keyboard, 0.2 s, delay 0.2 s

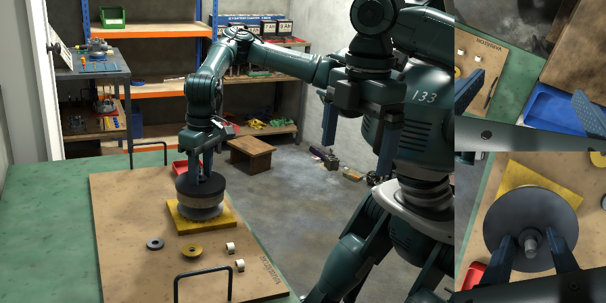R -45 474 921, 0 100 0, -54 0 -84, 41. L 206 274 628, 0 100 -1, 48 0 -88, 110. Base. Camera 599, 1 41 91, 100 -4 0

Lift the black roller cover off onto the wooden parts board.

R> x40
